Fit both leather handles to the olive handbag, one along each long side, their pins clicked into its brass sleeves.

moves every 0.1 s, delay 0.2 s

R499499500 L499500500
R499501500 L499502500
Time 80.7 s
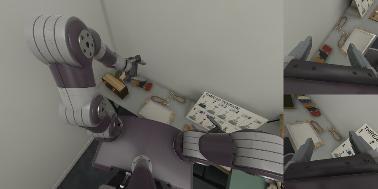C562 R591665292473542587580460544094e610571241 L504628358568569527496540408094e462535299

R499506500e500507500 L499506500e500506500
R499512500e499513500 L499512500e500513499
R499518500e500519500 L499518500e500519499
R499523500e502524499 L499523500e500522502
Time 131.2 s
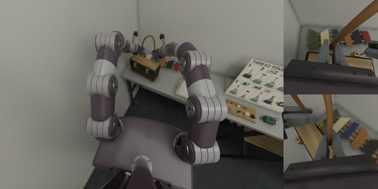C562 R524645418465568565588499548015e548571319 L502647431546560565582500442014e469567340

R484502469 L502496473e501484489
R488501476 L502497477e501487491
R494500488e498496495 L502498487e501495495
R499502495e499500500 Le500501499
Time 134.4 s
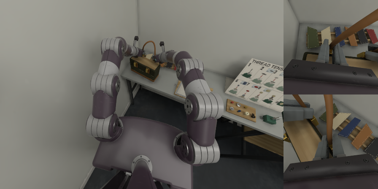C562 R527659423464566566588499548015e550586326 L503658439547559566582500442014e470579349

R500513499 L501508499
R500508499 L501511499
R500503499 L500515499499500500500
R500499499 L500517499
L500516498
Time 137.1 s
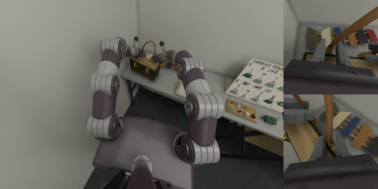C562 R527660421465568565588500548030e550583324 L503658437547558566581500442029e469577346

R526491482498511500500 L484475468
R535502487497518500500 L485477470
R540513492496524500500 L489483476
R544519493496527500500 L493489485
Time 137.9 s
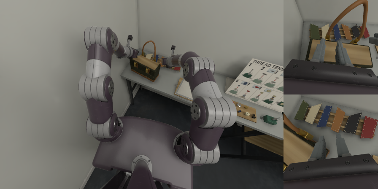C562 R554663412498572570600503500030e554579317 L494645422547558566581501442029e465560335

R547518481501529498500
R547518480502529498500
R547518478503529497500
R544521479503526496500e503522505 Le500501502
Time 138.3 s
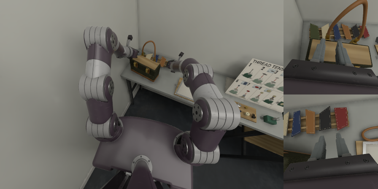C562 R573671406527572564592502460030e555586315 L494645422547558566581500442029e465560336

R539527483503522496500
R529528491502515497500
R517526498501507498500
R508517502 L500499499
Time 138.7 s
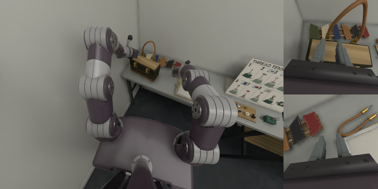C562 R590682398550568554573500431030e557597317 L494646422547558566581500442029e464561336

R503507501
hold
hold
R500499499
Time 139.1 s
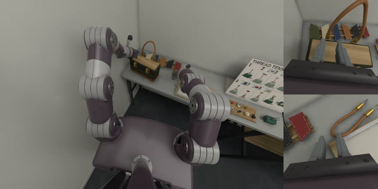C562 R594689399553567552570499429030e558602318 L494646422547558566581500442029e464561336

R504501502501501500500
R512503508501503500500
R518506513500504500500
R520508515500503501500
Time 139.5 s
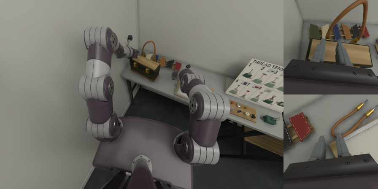C562 R595689400554567552570500428030e559604320 L494646422547558566581500442029e465561336

R516510512501502501500
R510511507501501500500
R505510502
R501507500
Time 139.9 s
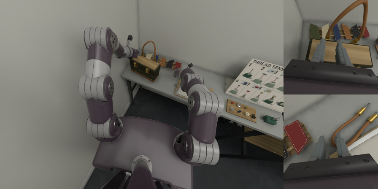C562 R602693406555567550566501425030e562611324 L494646422547558566581501442029e464561335

R500506499
R500506499
R500504499
hold
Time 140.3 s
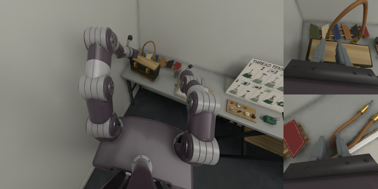C562 R603697406556567550566500425030e562614325 L494646422547558566581500442029e464561336

hold
R500500498
hold
R500500498500501500471 L500499499500500500508
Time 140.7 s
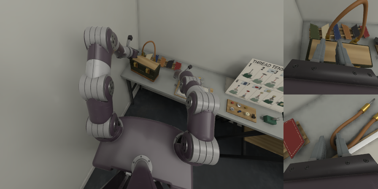C562 R603698407556567550566501425030e562615324 L494646422547558566581500442029e464561336

hold
R500499499500500500500
hold
R500496499
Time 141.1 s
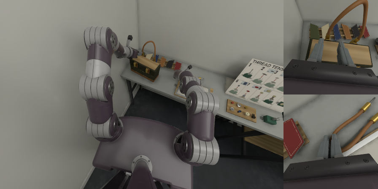C562 R603698406556567549566500425009e562615325 L494646422547558566581500442037e464561336

R501491498
R502484498
R503476498
R504467497
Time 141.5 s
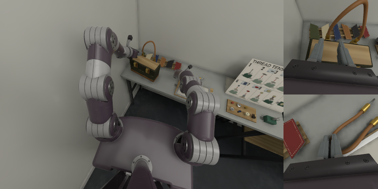C562 R603696406556567550566500425009e563612324 L494646422547558566581500442037e464561336

R505459497
R506451497
R506444497500500500500
R504439498500498500500
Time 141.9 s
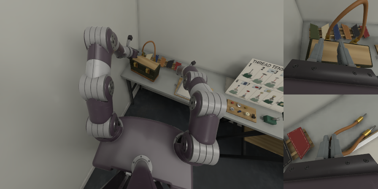C562 R605681406556566550566501425009e563597322 L494646422547558566581500442037e464561336

R499439500501496500500
R492441503502492500500
R483443506503489499500
R475447508503485499500
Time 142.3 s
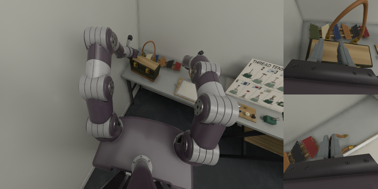C562 R605656406553565554570502429008e563578316 L494646422547558566581500442037e464561336

R466452509504482499500
R458455511505478499500
R451459511505475498500
R446465509505473498500
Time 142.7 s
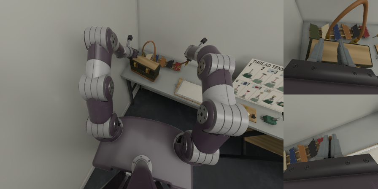C562 R593635410540561568585504447008e560564309 L494646422547558566581500442037e464561336

R441467506504472499500
R440471501503471499500
R440474497502471499500
R440478493501471499500
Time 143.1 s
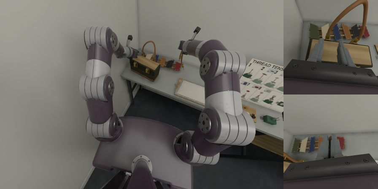C562 R570620413512556582599503484008e557556303 L494646422547558566581500442037e464561336

R440481489500471499500
R439484484499471499500
R441487480498471498500
R443490476497471498500 L499497491500502501500
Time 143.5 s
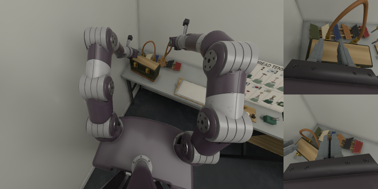C562 R544612410479555581597500525008e554548300 L494646422547558566581500442037e464561336

R446493473496472498500 L496495477500506503500
R451496472496474497500 L493492463500511505500
R457497473496476497500 L491489452500515507500
R466498476496480498500 L491490447500516507500
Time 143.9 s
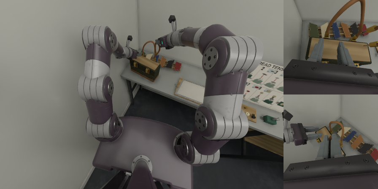C562 R521608400452560564579499561008e550545299 L493645415549560563578503437037e462556331

R474499480497484498500 L490490446500516507500
R480500484498488498500 L492491452499515507500
R487500489498492499500 L494494463499512505500
R493500493499495500500 L497497477499507503500
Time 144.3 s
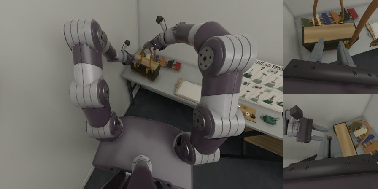C562 R507608391440566546561500580008e548545300 L489640394555565552561511422037e459546320

L499498489
R500499498500499500500
L501499499499501500500
hold
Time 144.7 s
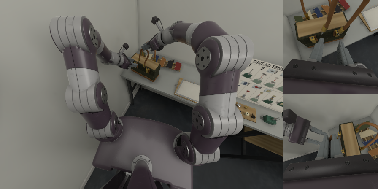C562 R504609389438567541555500583008e548546301 L487639386557567547554513417037e458544317

hold
L500499498
hold
R501499499
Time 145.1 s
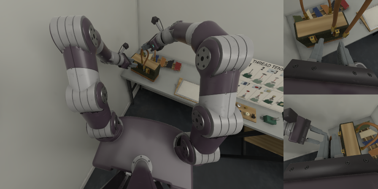C562 R504609389438567541555501583008e548546300 L488639386557568546553512416037e458544317

L501499499
hold
hold
hold
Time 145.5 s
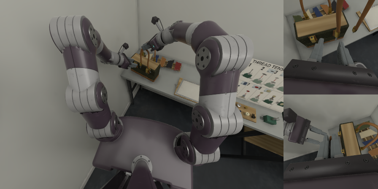C562 R504609389438567541555501583008e548546301 L488639386557568546553512416037e458544317

hold
hold
hold
hold
